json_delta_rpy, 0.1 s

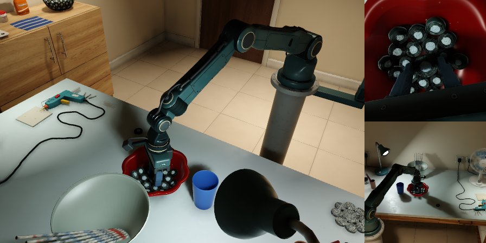R 582 -250 776, 8 -6 -99, -60 -80 0, 45. Camera 1045 124 1472, -67 -40 -63, -52 85 1

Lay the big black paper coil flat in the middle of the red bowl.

{"arm": {"grip": 0.53}}
